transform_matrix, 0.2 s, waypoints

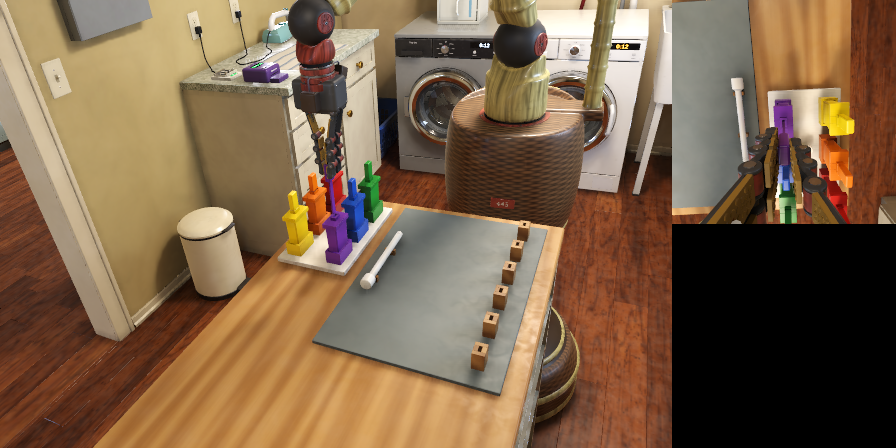R 597 -307 238, 0 0 -100, -10 -100 0, 11. Base. Camera 1490 108 708, -77 -36 -53, -36 93 -10
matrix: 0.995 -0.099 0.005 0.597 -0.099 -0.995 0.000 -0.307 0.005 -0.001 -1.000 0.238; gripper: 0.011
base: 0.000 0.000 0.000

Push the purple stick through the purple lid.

matrix: 0.995 -0.099 0.005 0.597 -0.099 -0.995 0.001 -0.306 0.004 -0.001 -1.000 0.235; gripper: 0.000
